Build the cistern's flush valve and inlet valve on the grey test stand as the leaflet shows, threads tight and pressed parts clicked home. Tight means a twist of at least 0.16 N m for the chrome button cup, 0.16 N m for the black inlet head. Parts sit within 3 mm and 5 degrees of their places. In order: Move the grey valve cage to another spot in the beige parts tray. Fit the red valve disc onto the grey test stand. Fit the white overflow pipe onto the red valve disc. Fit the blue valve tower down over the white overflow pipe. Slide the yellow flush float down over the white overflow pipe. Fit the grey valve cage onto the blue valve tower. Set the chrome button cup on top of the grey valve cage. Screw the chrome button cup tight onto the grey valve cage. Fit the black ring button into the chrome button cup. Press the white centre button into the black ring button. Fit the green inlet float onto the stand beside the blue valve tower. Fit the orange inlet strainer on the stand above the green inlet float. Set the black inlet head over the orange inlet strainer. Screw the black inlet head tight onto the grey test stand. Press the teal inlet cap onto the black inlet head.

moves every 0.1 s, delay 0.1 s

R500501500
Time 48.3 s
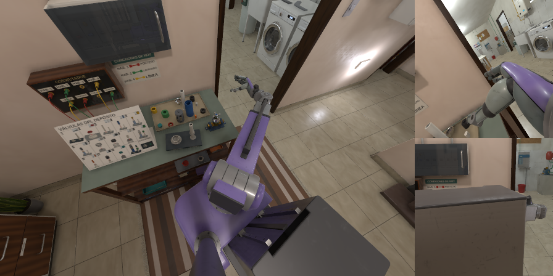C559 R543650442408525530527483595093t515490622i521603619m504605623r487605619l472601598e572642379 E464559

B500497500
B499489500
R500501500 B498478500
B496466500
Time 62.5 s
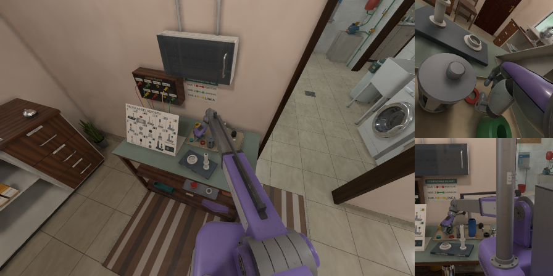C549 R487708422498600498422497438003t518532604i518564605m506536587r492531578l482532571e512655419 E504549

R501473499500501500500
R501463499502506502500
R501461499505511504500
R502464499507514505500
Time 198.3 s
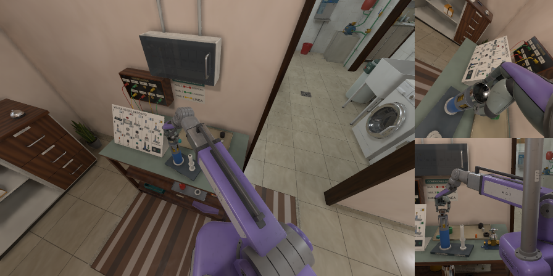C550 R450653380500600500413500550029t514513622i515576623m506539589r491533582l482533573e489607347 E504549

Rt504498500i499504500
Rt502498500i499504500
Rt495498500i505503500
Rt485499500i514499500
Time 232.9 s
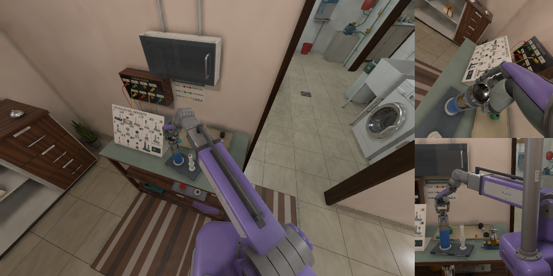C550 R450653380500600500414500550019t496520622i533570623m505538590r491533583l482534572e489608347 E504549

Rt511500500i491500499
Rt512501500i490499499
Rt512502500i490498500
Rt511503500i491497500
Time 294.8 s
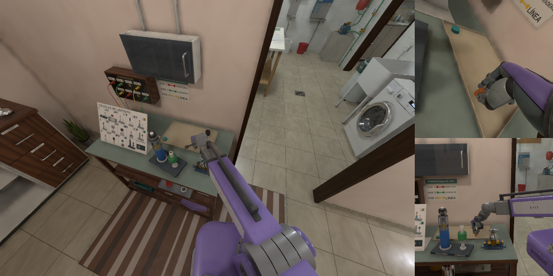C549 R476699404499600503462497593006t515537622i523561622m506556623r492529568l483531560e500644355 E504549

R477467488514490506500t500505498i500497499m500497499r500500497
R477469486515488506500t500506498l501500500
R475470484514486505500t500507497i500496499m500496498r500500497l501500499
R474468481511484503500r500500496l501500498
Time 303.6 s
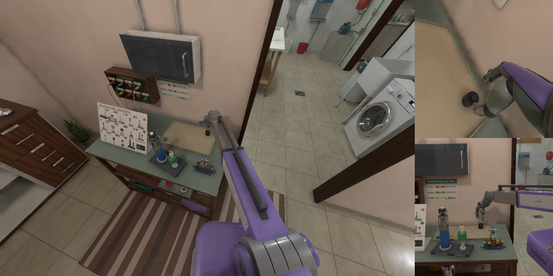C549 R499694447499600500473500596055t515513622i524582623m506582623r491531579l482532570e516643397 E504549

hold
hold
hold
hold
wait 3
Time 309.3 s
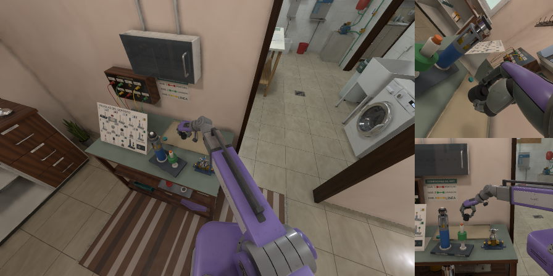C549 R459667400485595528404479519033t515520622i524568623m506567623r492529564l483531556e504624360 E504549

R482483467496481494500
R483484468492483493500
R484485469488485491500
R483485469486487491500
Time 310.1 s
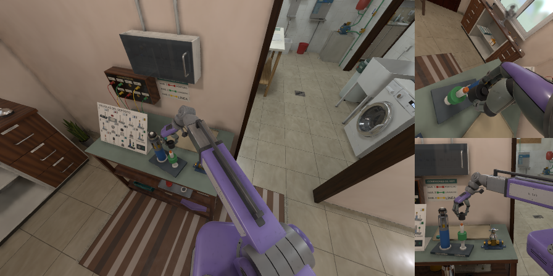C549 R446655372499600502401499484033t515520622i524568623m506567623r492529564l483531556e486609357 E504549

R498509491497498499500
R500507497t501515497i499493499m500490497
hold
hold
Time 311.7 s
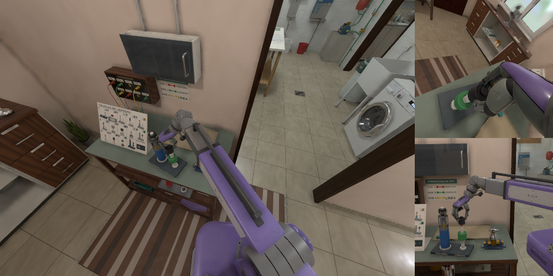C549 R445661370500600500402500483033t515520622i524568623m507567623r492529564l483531556e485614357 E504549

R501506500
R501505499
R501506499
R501506499
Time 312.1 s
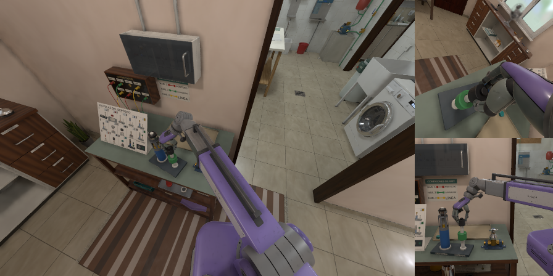C549 R445664370500600500402500483033t515520622i524568623m507567623r492529564l483531556e485616357 E504549

hold
R501500500
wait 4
Rm499490496
R501500500500502500500
R501500500500519500500
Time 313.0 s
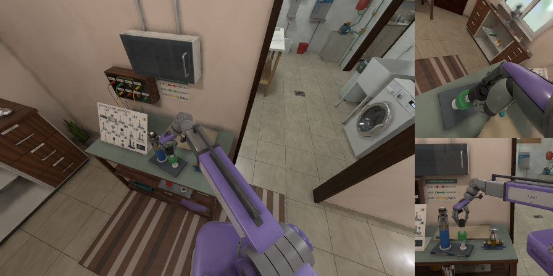C549 R445664370500600500402500483033t516520622i524568623m506567623r492529564l483531556e485616357 E504549

R502500501500539499500
R502500500500552500500
R502501500501554500500t500514497i499494499
R502501500501554500500
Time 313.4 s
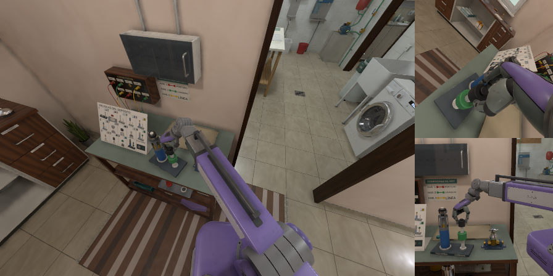C549 R445664370500600499407501536033t516520622i524568623m506567623r492529564l483531556e486616341 E504549

R503500500501554500500
R503500500501554500500
R502501499501554499500
R502500499501554499500
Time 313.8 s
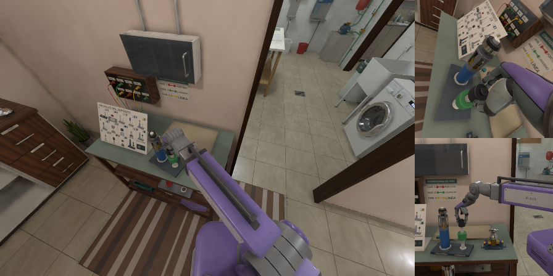C549 R446664371500600499457501590033t516520622i524568623m506567623r492529564l483531556e477616328 E504549

R502500499501554499500
R502501499501555499500
R502501498500554499500
R502500498500554499500
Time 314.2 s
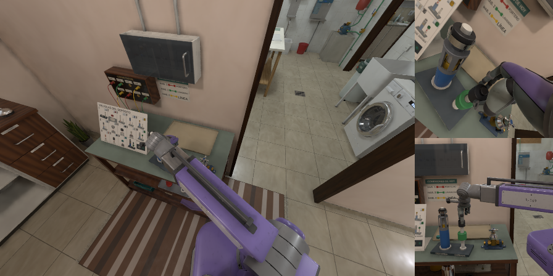C549 R447664371499600500532500595033t515520622i524568623m506567623r492529564l483531556e459616327 E504549

R501500498499554499500
R501501498499554499500
R501500498499553499500
R500500498499536499500
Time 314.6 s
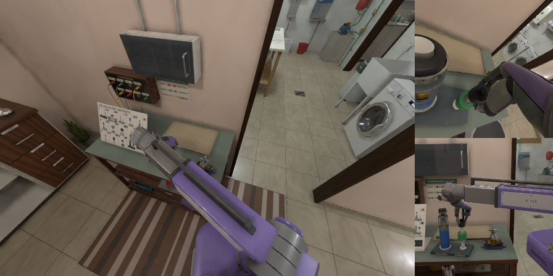C549 R447664370499600501588501547033t515520622i524568623m506567623r492529564l483531556e443616339 E504549

hold
hold
hold
Rt500508498i500497499m500495498
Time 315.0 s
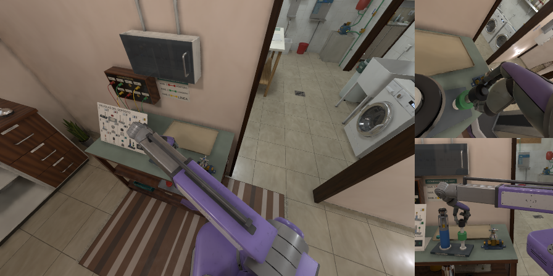C549 R447664370500600500596500527033t515520622i524568623m506567623r492529564l483531556e441616342 E504549

Rt500501500i500499500m500499500r500500499
Rt500499500i500501500m500501500r500500501
Rr499500500
Rt500499500i500501500r500500499
Rt500499500m500501500r500500499
Rt500495500i499504500m500504500
Ri499509499m500510499r500501505l500500506
Rt500498500i500507500m500508500r499501506l500500509
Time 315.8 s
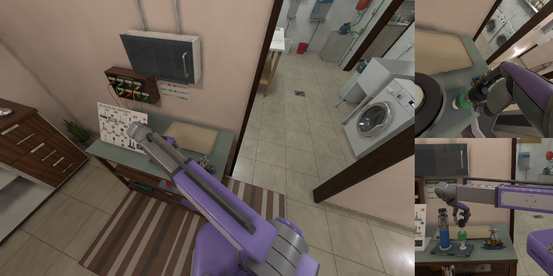C549 R447664370500600500596500527044t515515622i524575623m506574623r492529566l483531558e441616342 E504549

Rt500502500i500503500m500504500l499501510
Rr500500506l500501505
Rr500500505l500502504
Rt500501500r500501504l500501502
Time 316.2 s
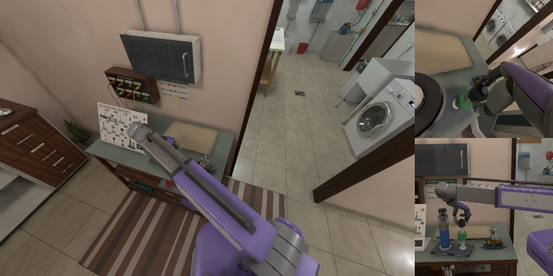C549 R447664370500600500596500527046t515516622i524578623m506578623r492530575l482532566e441616342 E504549

Rl500501502
Rr500501502l500500504
hold
Rl500500501
R502501500500498500500l500500501
R502501501500481500500
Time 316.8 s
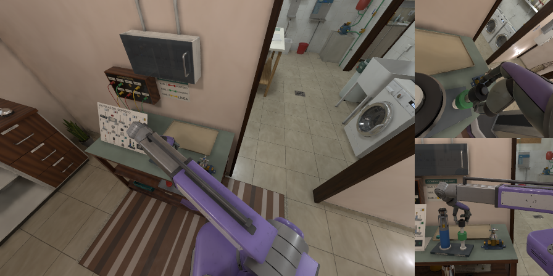C549 R447664370500600500596500527046t515517622i524578623m506578623r492531578l482532570e441616342 E504549

R501500501500460500500
R501500500500447500500
R501500500500443500500
R500500501501442501500
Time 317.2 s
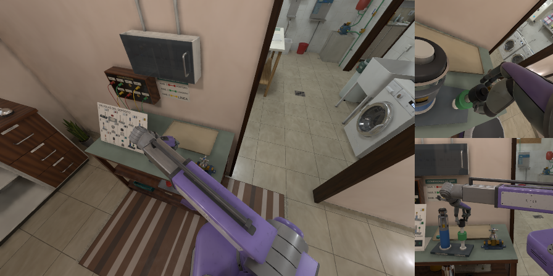C549 R447665370501600499568501574046t515517622i524578623m506578623r492531578l482532571e453616330 E504549

R500500501501443501500
R500500500501444501500
R500500500501443501500
R500500500501443502500
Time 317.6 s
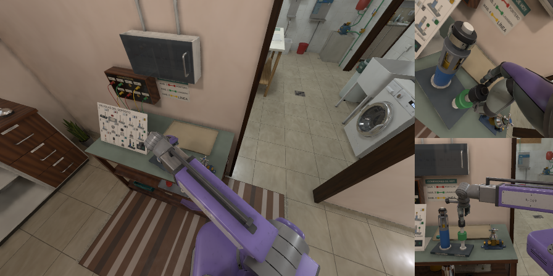C549 R446665370502600499494501600046t515517622i524578623m506578623r492531578l482532571e472616327 E504549

R500500500500444502500
R500500500500444501500
R500499500500444502500
R499499500500444502500
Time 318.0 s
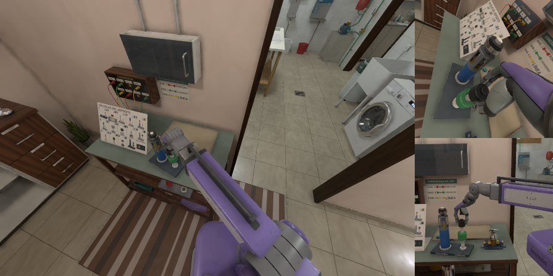C549 R446665370502600500424502566046t515517622i524578623m506578623r492531578l482532571e485616337 E504549

R499499500500445502500t500502500i500498500m500498500
R500500500500458502500t500505500i500495500m500495500
R501500499499474501500i500494500m500495500
R501500499499488501500t500500499i500495500m500495500
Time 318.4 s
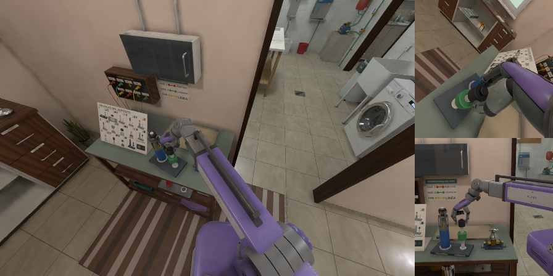C549 R445664370500600501400500506041t515518623i524574623m506575623r492531578l482532571e487616351 E504549

Rt500505498i500498499m500499499r500500499l501500500
Rt500510498i500497500m500498499r500499496l501499497
R501501500500503500500t500513497i500496499m500497498l502499496
R501501500500518500500m500497499r500499496
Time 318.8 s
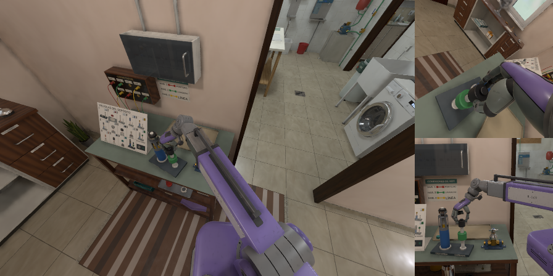C549 R445664370500600501400500499036t516520622i524570623m506571622r492531576l482532569e487616352 E504549

R500501500500536500500t500513497i499495499m500496499r500499496l502500496
R501500500500548500500t501513498r500499496l501499496
R501500501500551500500t503513498r500499496l501499496
R501500501501552500500r500499496l501499496
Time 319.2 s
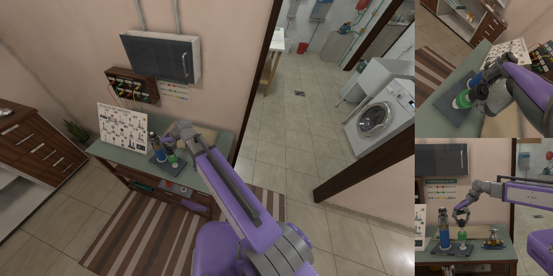C549 R446665370501600499412501548034t514521622i524570623m506569622r492529572l483531563e485616338 E504549

R501500500501552500500i499494499r500499496l501500497
R501500500501551500500r500499496l501500497
R501501501501551500500r500499496
R502501501501552499500
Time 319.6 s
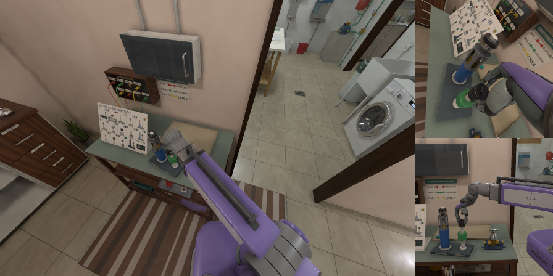C549 R446665370500600498465501594033t514521622i524570623m506569622r492528568l484530559e475616327 E504549

R502500500501552499500t504513497r499500497l500501499
R502500500501552499500
R502500500501552499500
R502500500501552499500
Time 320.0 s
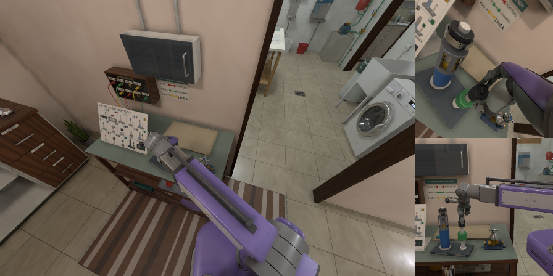C549 R447665370499600499536501593033t515521622i524570623m506569622r492528565l483531557e458616328 E504549

R501501500500552499500r500501498
R501501500500552499500
R501500500499549499500
R502500500499533499500
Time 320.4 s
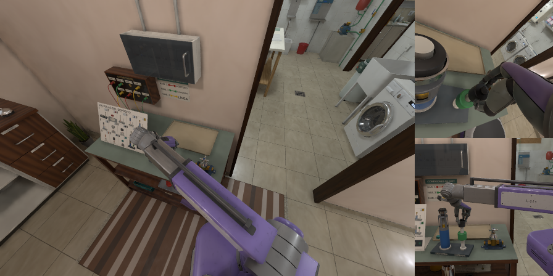C549 R447665370499600500589501546033t515521622i524570623m506569622r492529565l483531557e443616340 E504549

R502500500500515499500
R502500500500504499500
hold
hold
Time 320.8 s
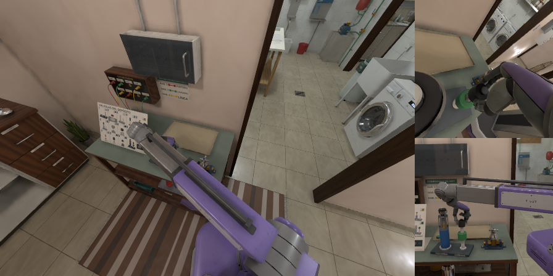C549 R447665370500600500596500527033t515521622i524570623m506569622r492529565l483531557e441616342 E504549

Rt502507499i500497500m500499500
Rt500501500i500499500m500499500r500500499l501500500
Rt500499500i500501500m500501500r500499500l500499500
Rr499500500l500500501
Rt501500500i500502500m500502500r500501500l500500501
Ri500502500m500502500r500501500l500501500
Rt501497500i500504500m500504500
hold
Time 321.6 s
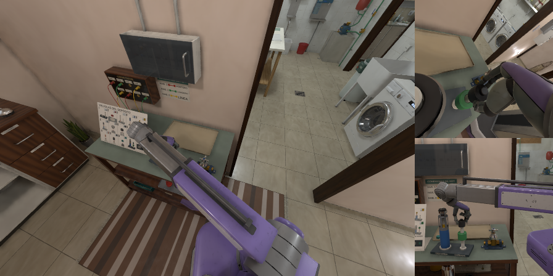C549 R447665370500600500596500527040t515517622i524573623m506572622r492529565l483531557e441616343 E504549

Rt500498499
Rt500500499i500502500m500502500r500500503l500499504
Rt499501500m500502501r499501506l500500509
Rm500503501l500500506
R500501500500490500500i500501500l501500506
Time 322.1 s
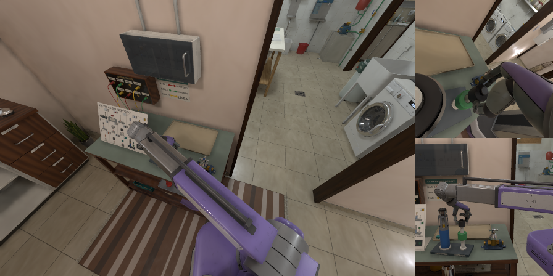C549 R447665370500600500596500527045t515516622i524576623m506576622r492530570l482531562e441616343 E504549

R500501500500469501500t500501500r500501503l501500505
R501500500500452501500i500501500r500501503
R502499500500444500500r500501503
R501500501501444500500r500501503l500501502
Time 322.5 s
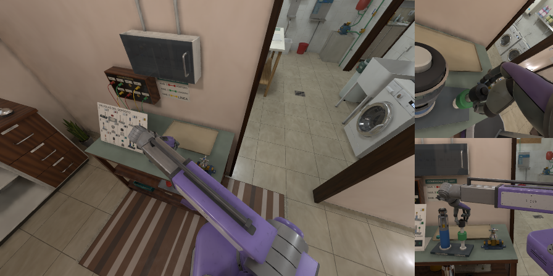C549 R447665370500600499574501567045t515517622i524577623m506577623r492531575l483530567e451616332 E504549

R500501501501443501500r500500502l500501502
R500500500501444501500l500501502
R500500500501443501500l500501502
R500500500501444501500
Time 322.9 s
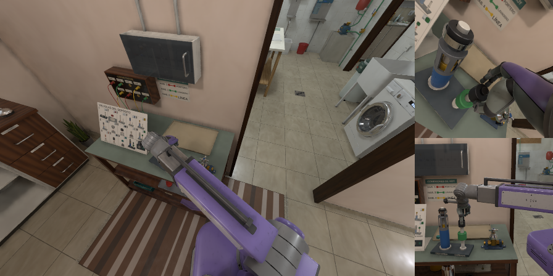C549 R446665370502600499504501600045t515517622i524577623m506577623r492531578l482531569e469616326 E504549

R500500500500444502500
R500500500500444502500
R500500501500443502500
R500500501500443502500
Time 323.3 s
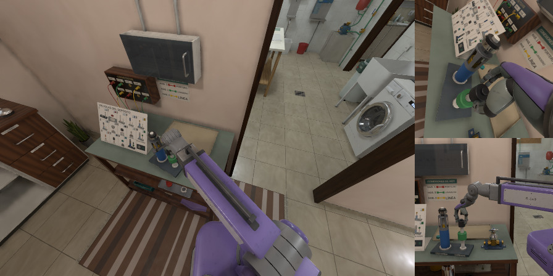C549 R446665370502600500431502573045t515517622i524577623m506577623r492531578l482532570e484617335 E504549

R500499500500444502500
R500499499500451502500t500503500i500497500m500497500
R501500500499466501500t500505500i500495500m500495500
R501500500499482501500t500501500
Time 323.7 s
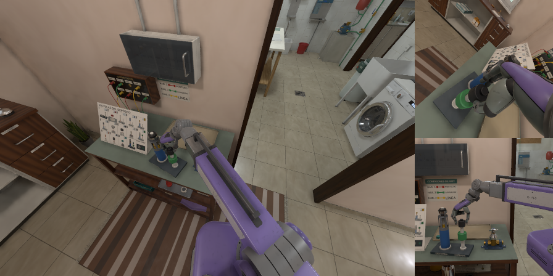C549 R445665370501600501400500509043t515518622i524576623m506576623r492531578l482532570e486616350 E504549

Rt500499500i500496500m500496500
Rt500504499i499500500m500499500
Rt500510498i500498500m500498499r500499496l501500498
R501501499500509500500t500514497i500497499m500497498l501499496
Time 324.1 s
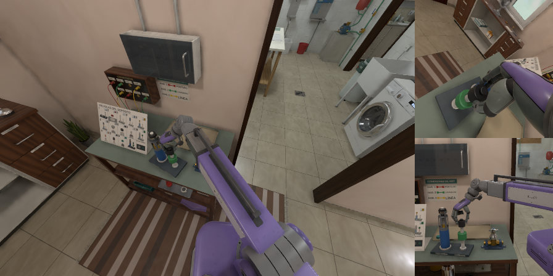C549 R445665370500600501400500499038t516518622i523572623m506572623r492531578l482532570e487616352 E504549

R501501500500527500500m500497499r500499496l502499496
R501501500500543500500t501513497i499496499m500496499r500499496l502499496
R501500500500550500500i499496500m500497500r500499496l501500496
R501500500501552500500t503512498r500499496l501499496
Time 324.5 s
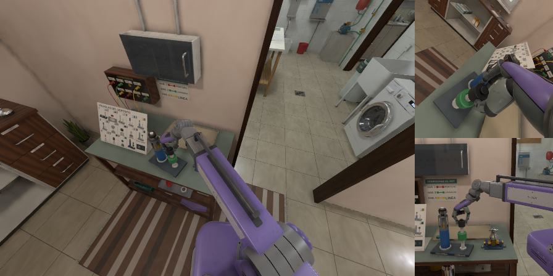C549 R446665370501600500408501540034t514521621i524571622m506569622r492530573l484531564e486617340 E504549

R501500500501551500500r500499496l501499496
R501500500501552500500r500499496l501500497
R501501500501551500500t504512498r500499496
R501501500501552500500r500499496l500501499
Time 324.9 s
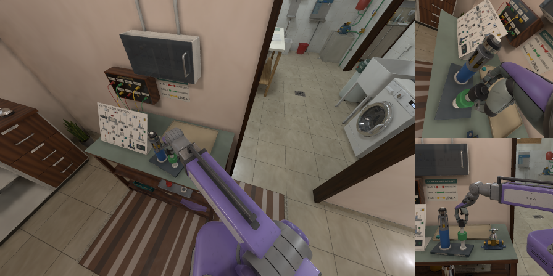C549 R446665370500600499457501590034t514521622i524571623m506569622r492529569l484530559e477617328 E504549

R501501500501551499500
R501500500501552499500m500497499r500500496l500501499
R501500500501552499500
R501501500501552499500
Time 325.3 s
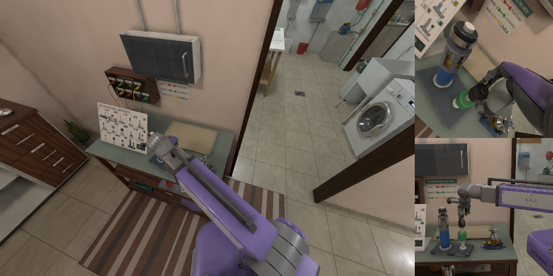C549 R447665370500600499527501596034t514522622i524571623m506569622r492528566l483531557e460617327 E504549

R501501500500552499500
R501501500500552499500
R501501500500551499500
R501500500500543499500
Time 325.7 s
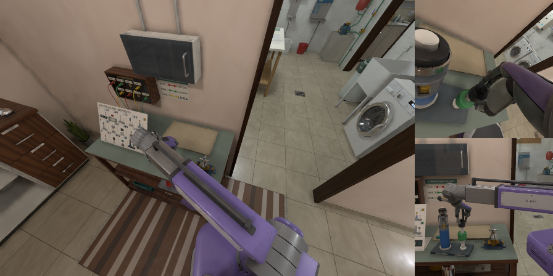C549 R447665370499600500584500554034t515522622i524571623m506569622r492528565l483531557e444617337 E504549

R502500500499524499500
hold
hold
R502500501500501500500t503510498
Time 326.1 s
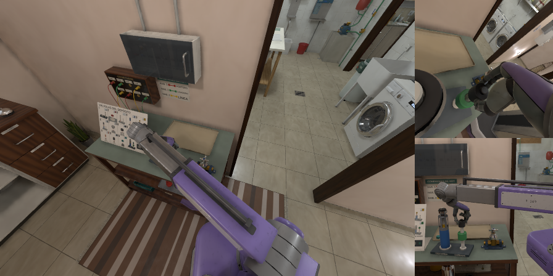C549 R447665369500600499596500527034t515521622i524571623m506569622r492528565l483531557e441616342 E504549

Rt501504500i500499500m500499500r500500499
Rt500499500i500501500m500501500r500500501
R501501500r499500500
R501501500i500501500m500501500r500500499
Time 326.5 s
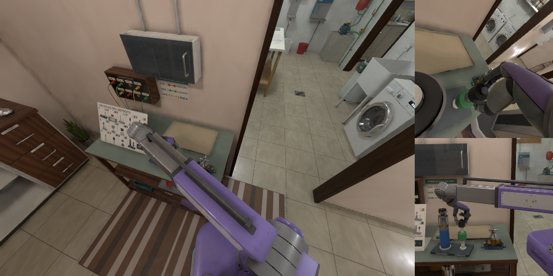C549 R447665370500600499596500527037t514519622i524572623m506570622r492528566l483531557e441616343 E504549

Rt501500500i500502500m500502500r500500499
Rt501498500i500503500m500503500
Rt501496500i500504500m500504500
hold
Rt500499500i500502500m500503500r500500503l500499503
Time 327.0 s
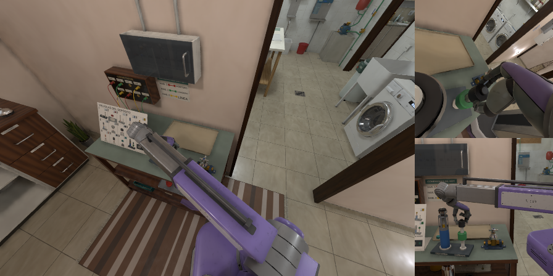C549 R447665370500600500596500526044t515516622i524576623m506574622r492528566l483531557e441617343 E504549

Rt500501500r499501505l499500504
Ri500501500m500502501r500501505l499501509
R501500500500497500500l500501508
R501500500500480500500r500501503l500500504
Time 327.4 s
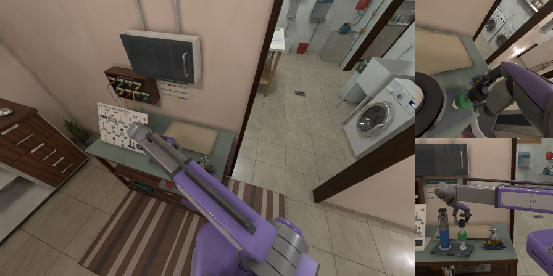C549 R447665370500600500596500528045t515517622i524577623m506577623r492529572l482531565e441617342 E504549

R501500500500460500500m500501500r499501503l500501502
R501500500500447500500r499501503l500501502
R501500501501443500500r500501503l500501502
R500501501501443501500r500501503l500501502
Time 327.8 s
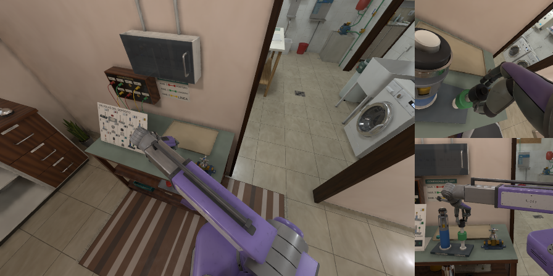C549 R447665370501600499559500581045t515517622i524577623m506578623r491530576l482532567e453617330 E504549

R500501500501444501500l500500502
R500500500500443501500l500500503
R500500500500443501500
R501500500501444502500
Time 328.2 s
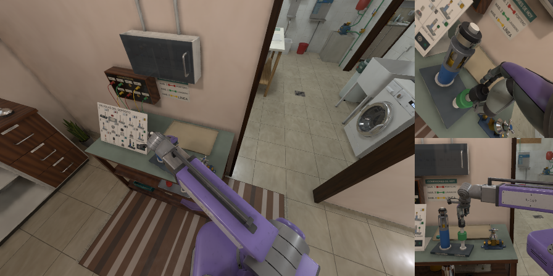C549 R446665370502600499484502599045t515517622i524577623m506578623r491531578l482532570e472617327 E504549

R501500500501444502500
R500500500501444502500
R499500501500443501500
R500500500500444501500
